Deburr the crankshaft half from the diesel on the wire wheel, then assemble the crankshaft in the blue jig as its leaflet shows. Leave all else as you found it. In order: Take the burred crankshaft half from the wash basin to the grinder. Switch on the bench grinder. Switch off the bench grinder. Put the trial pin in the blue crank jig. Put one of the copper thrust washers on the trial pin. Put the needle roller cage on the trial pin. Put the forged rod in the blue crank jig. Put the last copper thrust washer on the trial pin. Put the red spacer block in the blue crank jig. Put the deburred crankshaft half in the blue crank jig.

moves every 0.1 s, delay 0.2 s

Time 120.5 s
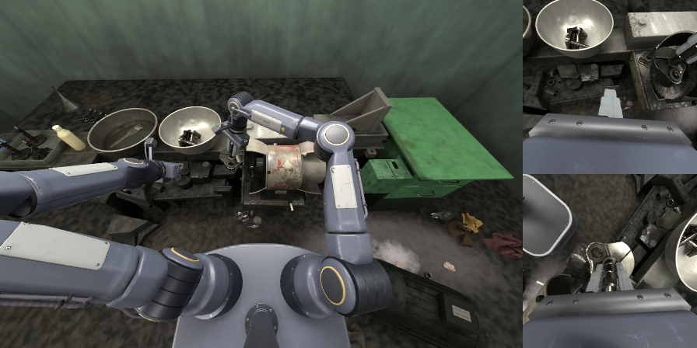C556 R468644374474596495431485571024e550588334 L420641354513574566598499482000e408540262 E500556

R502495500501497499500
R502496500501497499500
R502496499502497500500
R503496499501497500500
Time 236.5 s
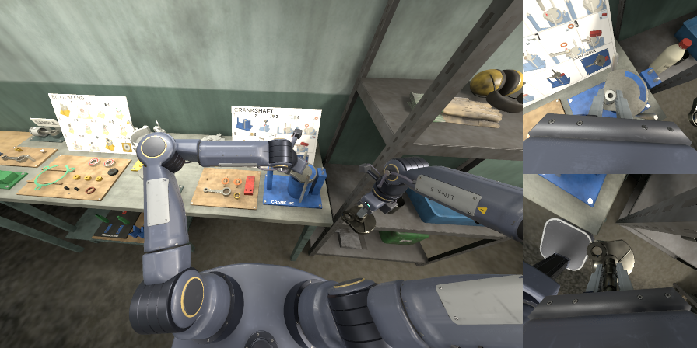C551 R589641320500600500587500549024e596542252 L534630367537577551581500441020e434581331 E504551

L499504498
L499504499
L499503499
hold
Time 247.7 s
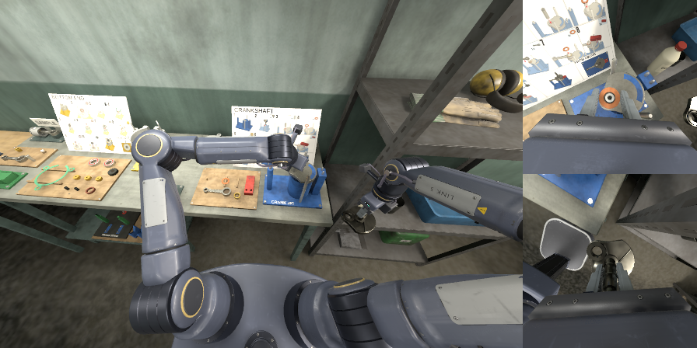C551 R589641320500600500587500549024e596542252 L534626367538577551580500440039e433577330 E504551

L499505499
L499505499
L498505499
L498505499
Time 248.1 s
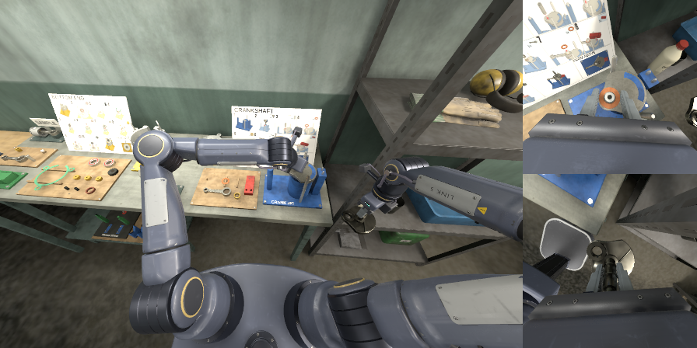C551 R589641320500600500587500549024e596542252 L534629367538577551580500440039e433578330 E504551

L498505499
L499505499
L499505499
L499505499
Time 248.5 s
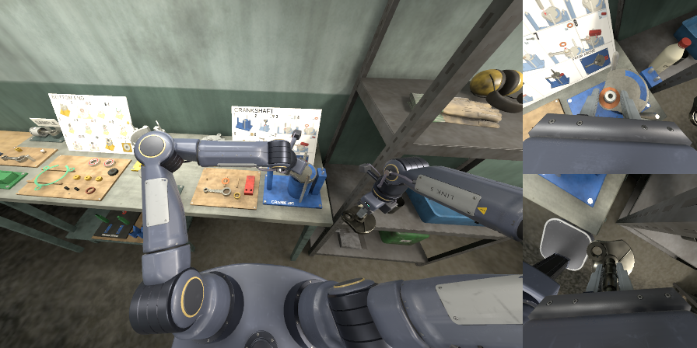C551 R589641320500600500587500549024e596542252 L534631367538577551580500440039e433579330 E504551

L499504499
L499504499
hold
hold
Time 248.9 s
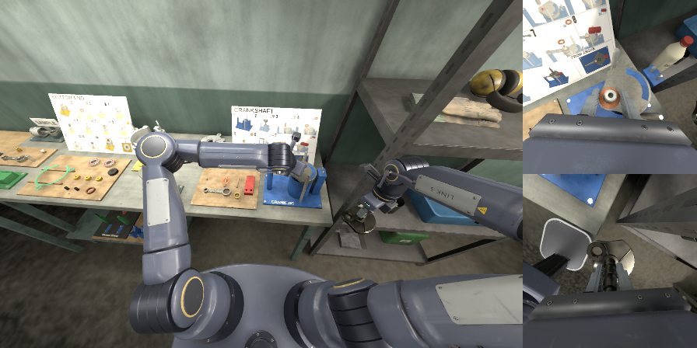C551 R589641320500600500587500549024e596542252 L534633367538577551580500440039e434580331 E504551

hold
hold
L498499499500500500514
hold
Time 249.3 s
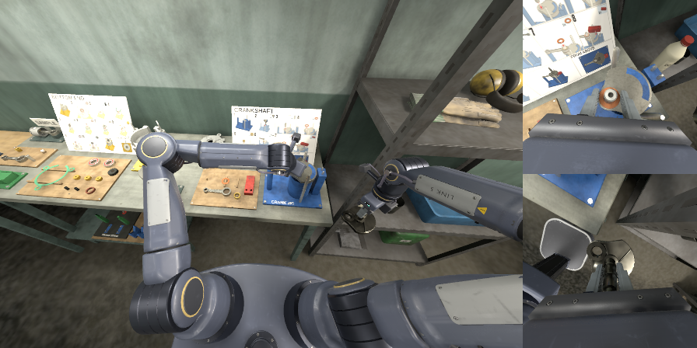C551 R589641320500600500587500549024e596542252 L534634367538577551580500440039e434580331 E504551

hold
L499497498
L496489494
L491479490500500500494e491492494
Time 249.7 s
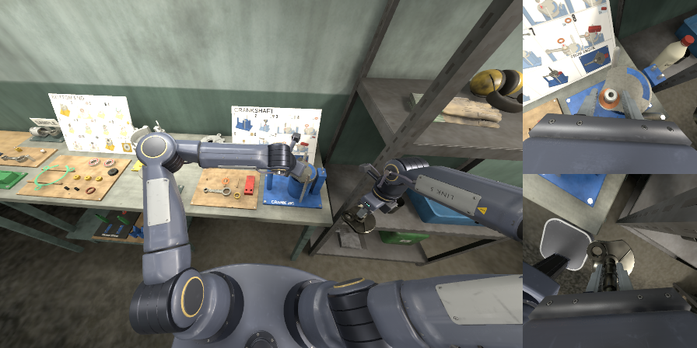C551 R589641320500600500587500549024e596542252 L534634367538577551580500440051e434580331 E504551

L481475487500503500500
L472478487500506500500
L460488489500509501500
L453498491499511501500e448506480
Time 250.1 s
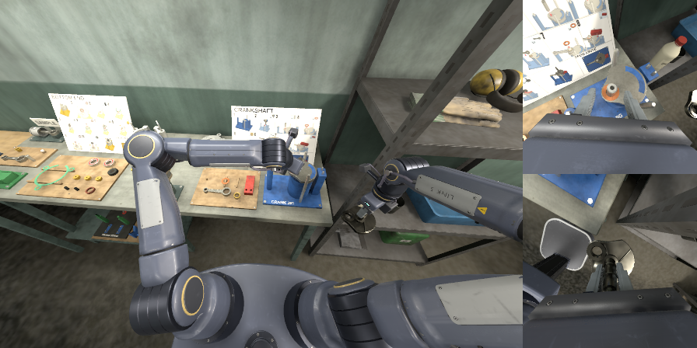C551 R589641320500600500587500549024e596542252 L529626363539577550578500438047e429577328 E504551

L448503491499513501500e444514477
L448504491499514501500e446518474
L447507491499513501500e448522471
L448511492499513501500e453527471
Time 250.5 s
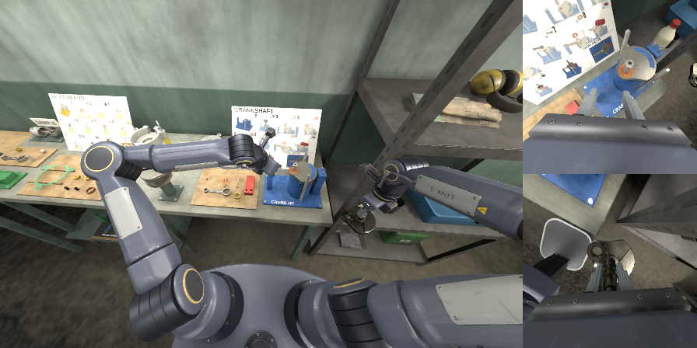C551 R589641320500600500587500549024e597542252 L510625359546578542567501426047e409578320 E504551

L450518492499512501500e458530471
L453523493499511501500e463533472
L457529493499509501500e469535474
L460533494499508501500
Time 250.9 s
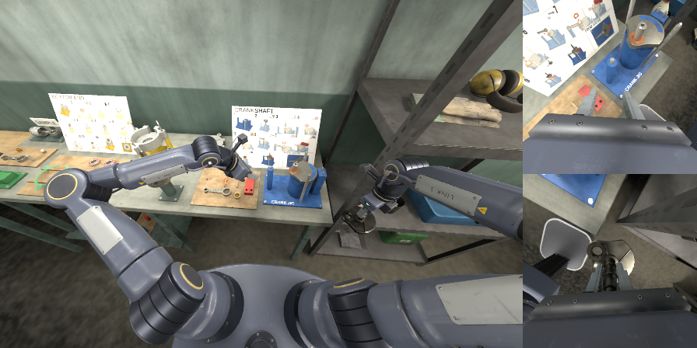C551 R589641320500600500587500549024e597542252 L489631356551579533553500415047e389588307 E504551

L461537495499508501500
L464538495500507501500
L475536497500505501500
L487534498500503501500
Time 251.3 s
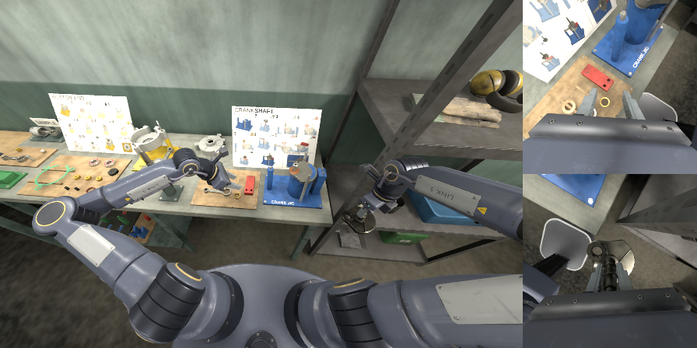C551 R589641320500600500587500549024e597542252 L475643354554580526544500410047e378603296 E504551

L497528500e499519500
L501522500
L501512500
hold
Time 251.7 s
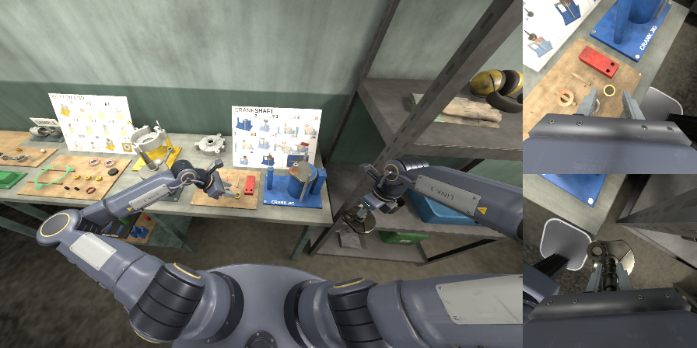C551 R589641320500600500587500549024e597542252 L468657354554580523540500408047e375612291 E504551

L500499499
hold
L500499499
hold
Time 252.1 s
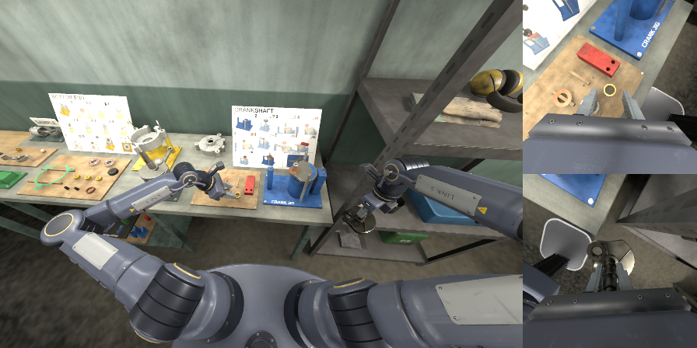C551 R589641320500600500587500549024e597542252 L469660354554581523540500408047e375614292 E504551

hold
hold
hold
L501500499
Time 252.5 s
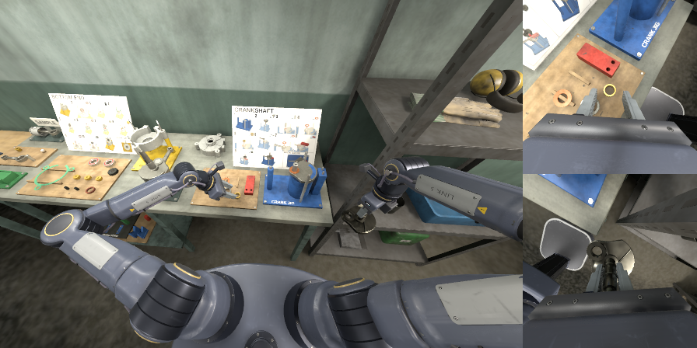C551 R589641320500600500587500549024e597542252 L469660354554581524540500408047e375614292 E504551

hold
hold
hold
hold
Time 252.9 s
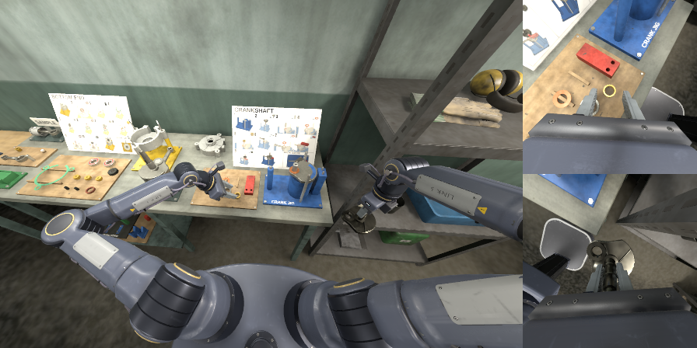C551 R589641320500600500587500549024e597542252 L469660354554581524540500408047e375614292 E504551

hold
hold
L503507501
L506515502
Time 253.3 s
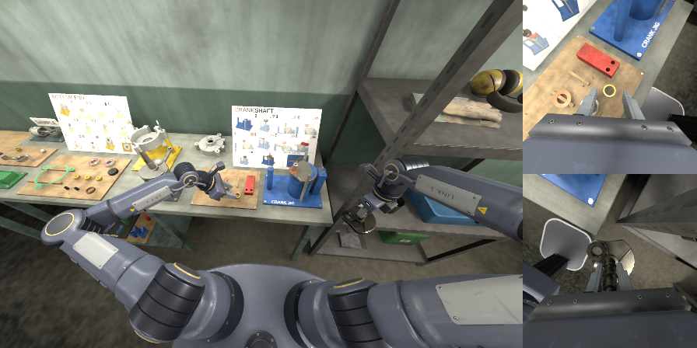C551 R589641320500600500587500549024e597542252 L469660354554581524540500408047e375614292 E504551

L508519503500500499500
L507516502
L507513501
L505511501
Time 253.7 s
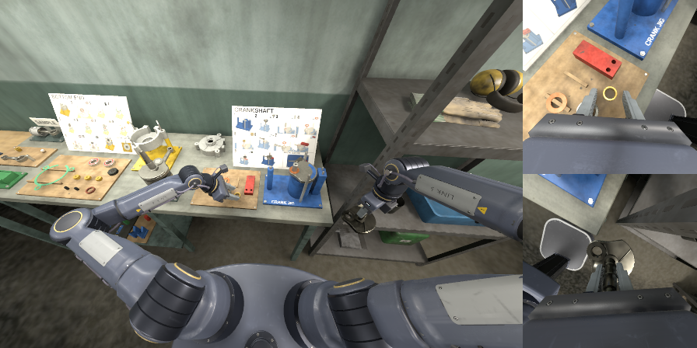C551 R589641320500600500587500549024e597542252 L471666355555580523540500408047e376616294 E504551

L503506500
hold
L500499499
L499499499500500500474
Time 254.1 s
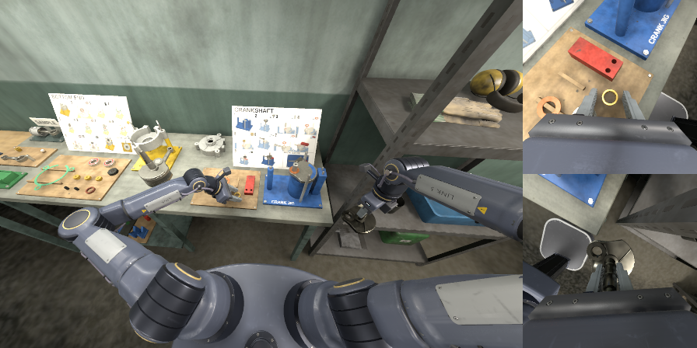C551 R589641320500600500587500549024e597542252 L473670356555580524540500408047e377619296 E504551

hold
hold
hold
hold
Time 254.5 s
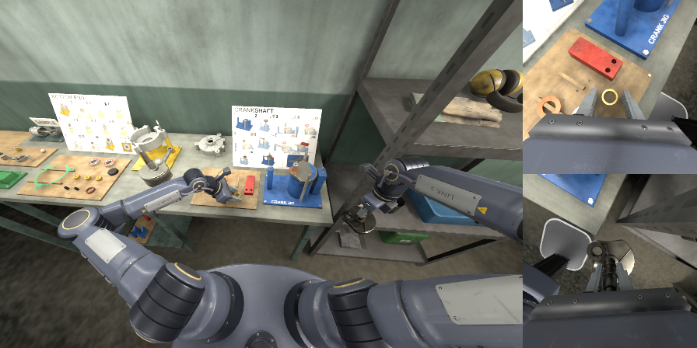C551 R589641320500600500587500549024e597542252 L473670356555580523540500408047e377619296 E504551

hold
hold
L500500499500500500492
hold
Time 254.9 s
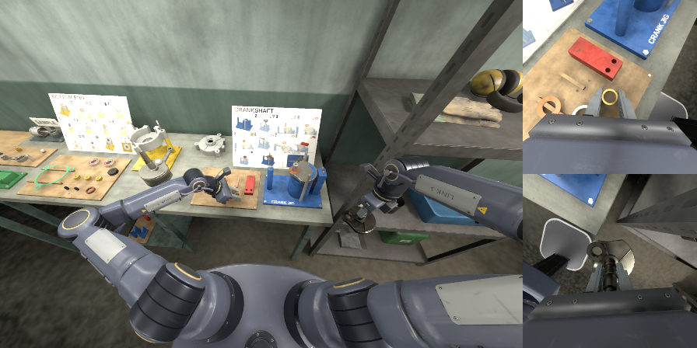C551 R589641320500600500587500549024e597542252 L473670356555580523540500408028e377619296 E504551

hold
L501487499e500496501
L503474500e503488505
L508462502501497500500e504478509
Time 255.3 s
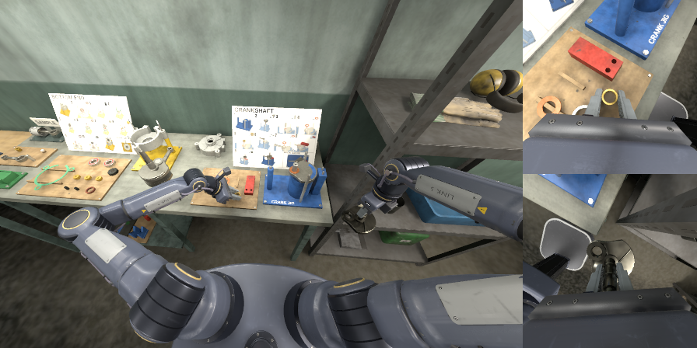C551 R589641320500600500587500549024e597542252 L473670356555580523540500408028e377619296 E504551

L513457503501494500500e508470512
L517451505500492500500e512466516
L520448507500490500500e516463518
L522445508500489500500e519460518
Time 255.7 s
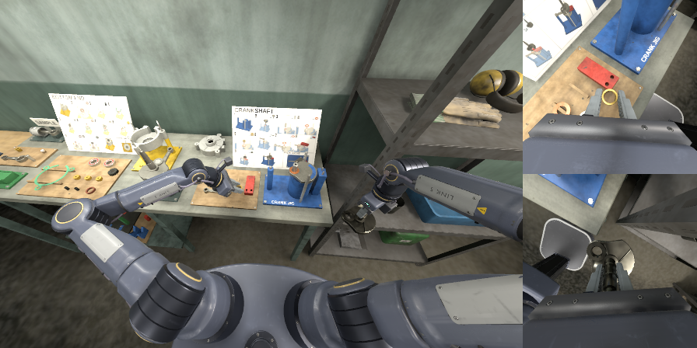C551 R589641320500600500587500549024e597542252 L477655357553580527545500411028e379611299 E504551

L523449507500489500500e521460516
L528450507500489499500e527461518
L534454507501488500500e533462521
L540464507501489500500
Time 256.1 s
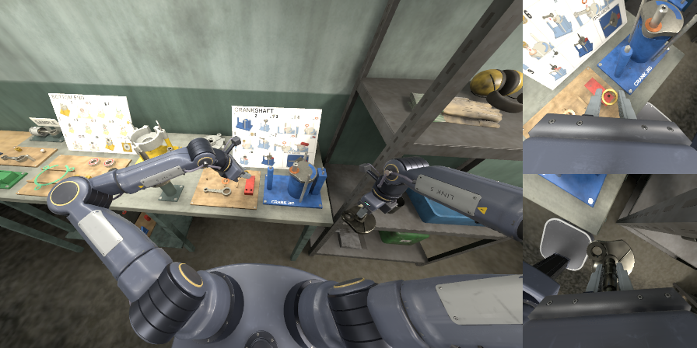C551 R589641320500600500587500549024e597542252 L486633361548581534558500419028e386595306 E504551

L547472507500490500500
L551482506500491500500
L554489505501491500500e554483526
L556493504501492499500e557490526
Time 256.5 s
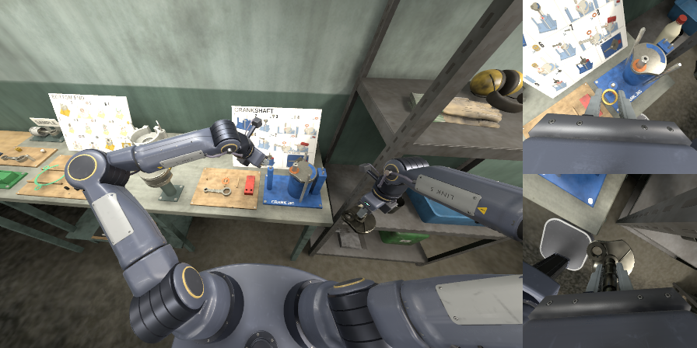C551 R589641320500600500587500549024e597542252 L504619364542581541570500428028e402580316 E504551

L554496503500492499500e556494522
L548501502500493500500e551497517
L538507502501495500500
L521513501
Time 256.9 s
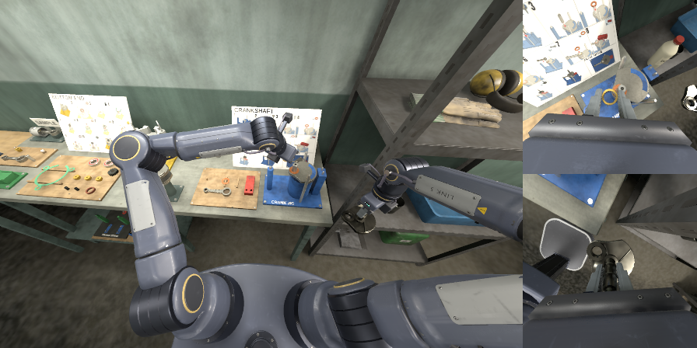C551 R589641320500600500587500549024e597542252 L526617366537581546578500437028e424575326 E504551

L507515500500499499500
L499511499
hold
hold
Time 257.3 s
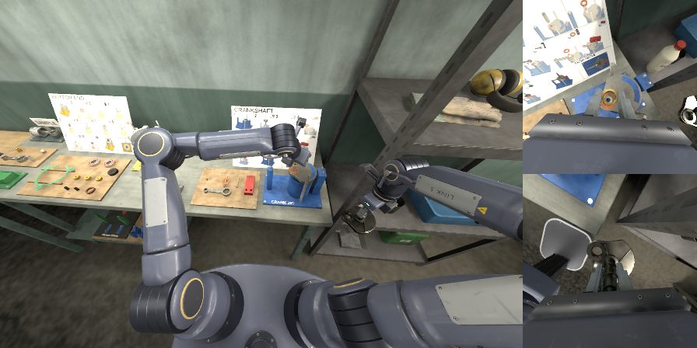C551 R589641320500600500587500549024e596542252 L534622367536580548580500440028e436576329 E504551

hold
hold
hold
hold
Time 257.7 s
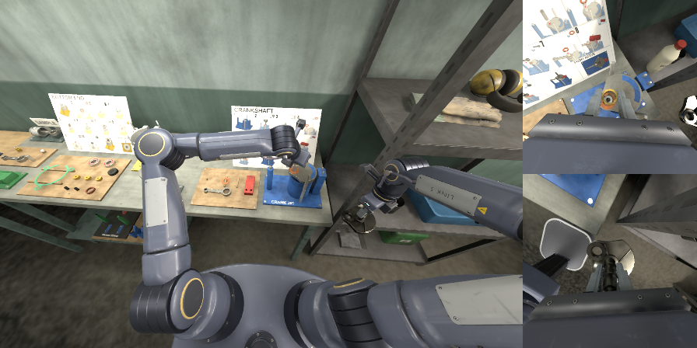C551 R589641320500600500587500549024e596542252 L535623367536580547580500440028e436576330 E504551

hold
L498499498
hold
L498499499
